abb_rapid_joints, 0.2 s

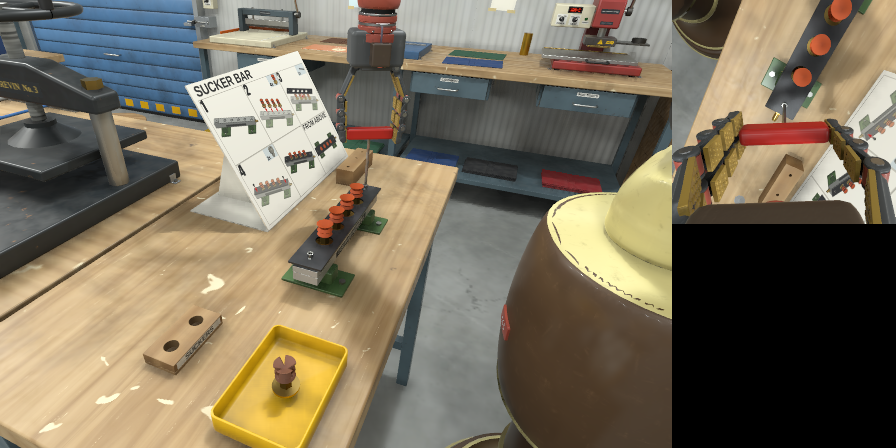R joints 24 1 32 101 0 46 -136, 480 -198 183, 0 0 -100, 93 37 0, 88. Torso joints 256. Camera 368 554 445, 19 -83 -53, -97 -24 2
MoveAbsJ [24.0,0.6,32.2,100.7,0.3,46.2,-136.2], vmax, fine, tool0;
g_MoveTo 88.4;
Set_torso [256.1];

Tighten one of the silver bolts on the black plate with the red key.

MoveAbsJ [24.1,0.8,32.5,100.7,0.3,45.7,-136.2], vmax, fine, tool0;
g_MoveTo 76.3;
